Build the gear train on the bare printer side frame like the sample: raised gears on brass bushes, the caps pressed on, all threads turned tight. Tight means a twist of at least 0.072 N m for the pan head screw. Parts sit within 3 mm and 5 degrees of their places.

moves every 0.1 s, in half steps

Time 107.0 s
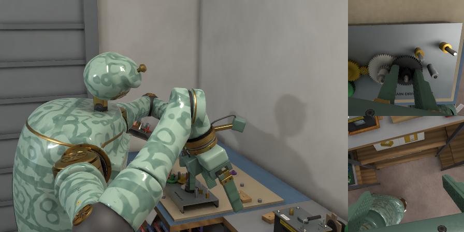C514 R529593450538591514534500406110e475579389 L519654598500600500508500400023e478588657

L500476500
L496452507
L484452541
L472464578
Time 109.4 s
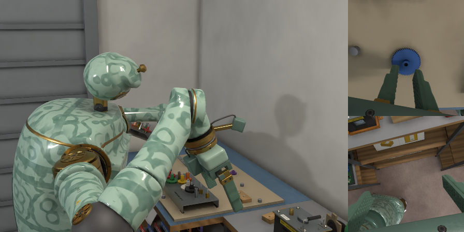C514 R529593450538591514534500406110e475579389 L494657673500600500508500400023e423601656

L505530503
L504534502
L501532498
L500518500
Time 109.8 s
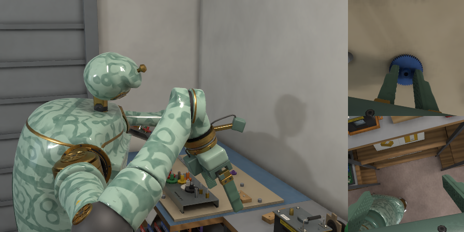C514 R529593450538591514534500406110e475579389 L495664673500600500508500400023e424601656

L500506500
hold
L498498499500500500477
hold
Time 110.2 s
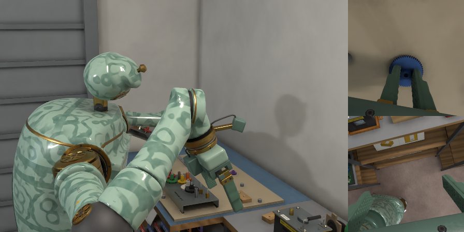C514 R529593450538591514534500406110e475579389 L495664673500600500508500400013e424601656

hold
hold
L500500500
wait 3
L500486500e498502499
L501470498e500500500
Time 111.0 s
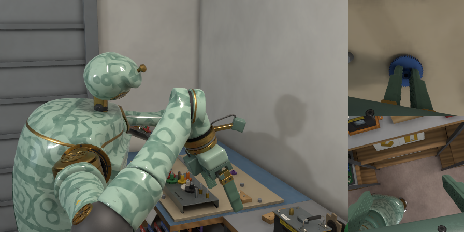C514 R529593450538591514534500406110e475579389 L495662673500600500508500400013e424601656

L505456487e499490502
L511448470e504484504
L520442447e512478508
L530440428e523476512
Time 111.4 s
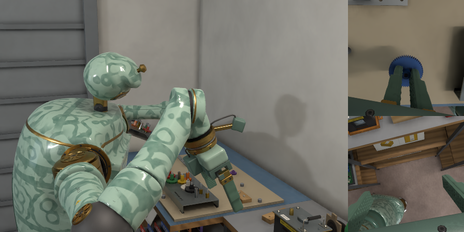C514 R529593450538591514534500406110e475579389 L498651665500600500508500400013e425598657

L535448413e533476514
L538460407e544478515
L540470404e554478516
L542476400e565478513
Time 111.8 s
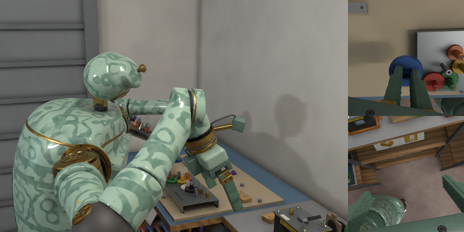C514 R529593450538591514534500406110e475579389 L507643645500600501508501400013e434593660

L541482397e574478513
L540488399
L541494397
L543496398
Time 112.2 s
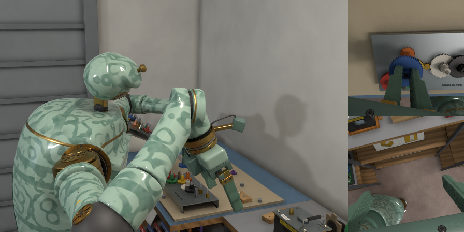C514 R529593450538591514534500406110e475579389 L516641623500600500508501400013e452589662

L543500398
L543504398
L538506407
L532508420e584482471
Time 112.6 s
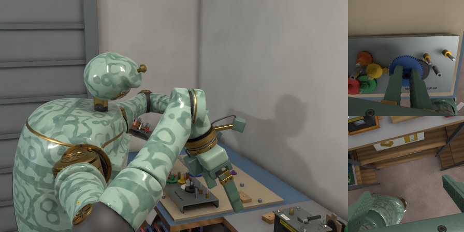C514 R529593450538591514534500406110e475579389 L524642603499600500508500400013e474585658

L524510438
L519508458
L509506478
hold
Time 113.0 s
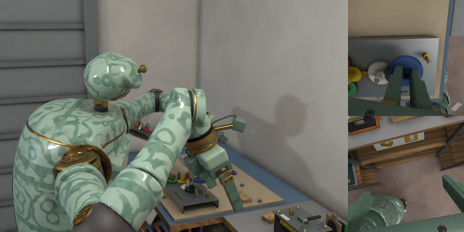C514 R529593450538591514534500406110e475579389 L528644595500600500508500400013e485583654

hold
hold
hold
L500504500
L500508500
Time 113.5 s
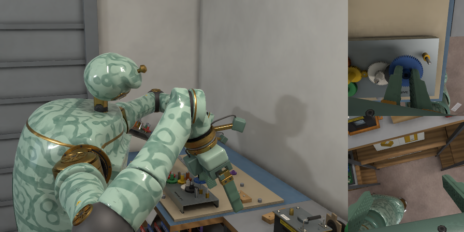C514 R529593450538591514534500406110e475579389 L528644595500600500508500400013e485583654

L500510500
L500510500
L500512500
L500512500
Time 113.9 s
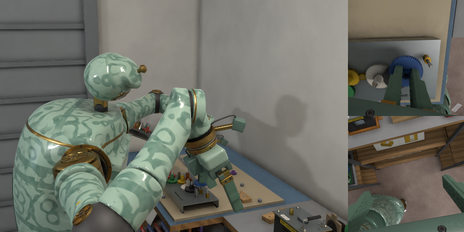C514 R529593450538591514534500406110e475579389 L528647595500600500508500400013e485584653

L498510499
L498510499
L500510500
L500510500
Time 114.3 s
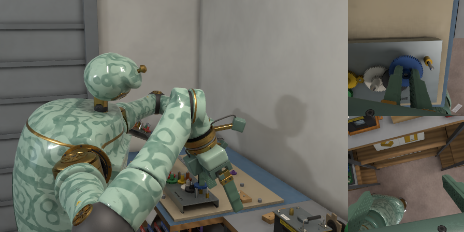C514 R529593450538591514534500406110e475579389 L528649595500600500508500400013e485585653

L499510502
L499510502
L498508499
L498506499
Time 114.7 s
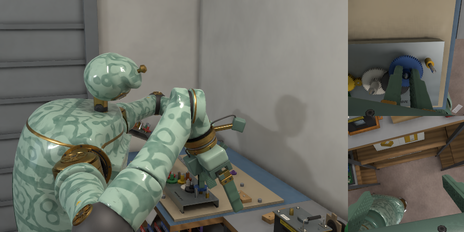C514 R529593450538591514534500406110e475579389 L528652595500600500508500400013e485586653

L500504500500500500510
L500500500500500500507
hold
hold
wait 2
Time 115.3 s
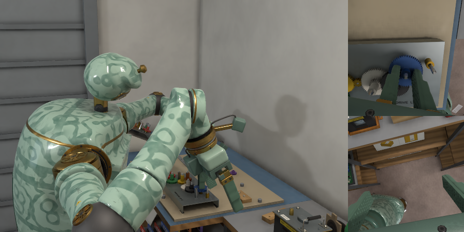C514 R529593450538591514534500406110e475579389 L528652595500600500508500400020e485586653

L500482500
L502468505
L511468523
L526476547500500500504
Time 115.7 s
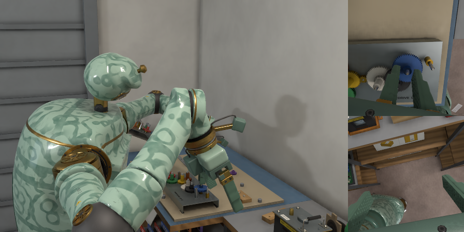C514 R529593450538591514534500406110e475579389 L529647597500600500508500400020e484585654

L542482573
L551484589
L557488596
L557494596
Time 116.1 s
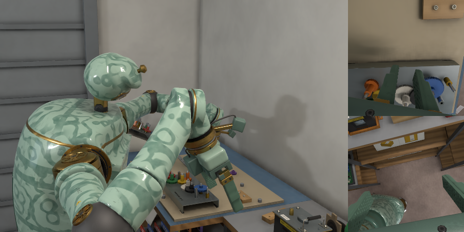C514 R529593450538591514534500406110e475579389 L539644615500600499508499400024e479585656

L557500596
L556504598
L556508598
L558512599e524500488
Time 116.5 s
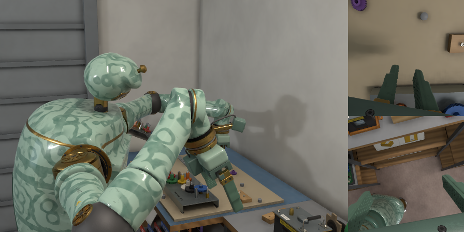C514 R529593450538591514534500406110e475579389 L549644633499600499508499400024e481586655

L559520597
L554526592
L548534583
L542538568
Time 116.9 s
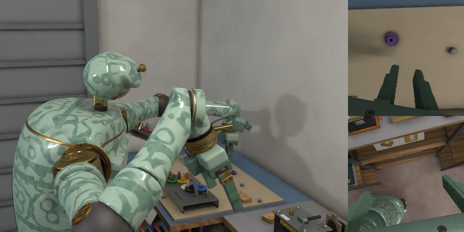C514 R529593450538591514534500406110e474579389 L562650655499600499508499400024e490588651

L529538548
L519532530
L509518513
hold
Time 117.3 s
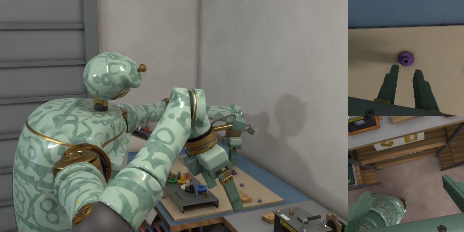C514 R529593450538591514534500406110e474579389 L567656663500600499508499400024e497591646

L500500500
hold
L500502500
L505518503
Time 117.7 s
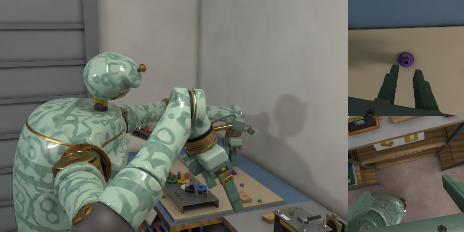C514 R529593450538591514534500406110e474579389 L567657663500600500508500400024e497591646

L510534503
L508538502
L502532501
L500518500
